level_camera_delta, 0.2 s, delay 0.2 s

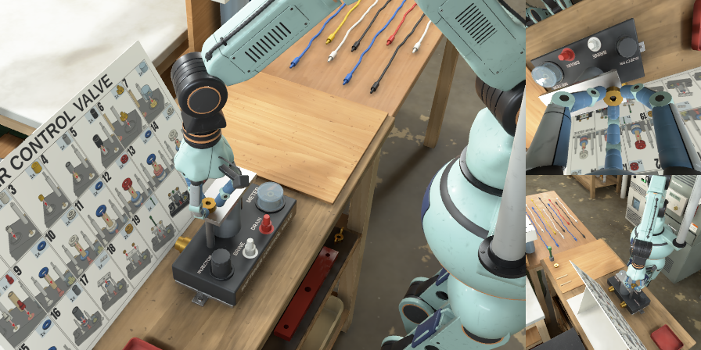R -88 904 839, 0 100 0, -97 0 -23, 21, tips 0 -20 146, 18 9 146, -14 8 146. Base. Camera 1067, 1 71 71, 100 -1 0

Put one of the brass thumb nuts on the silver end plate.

R502501501500597500485t500512494i486491493m513489492 B500500500
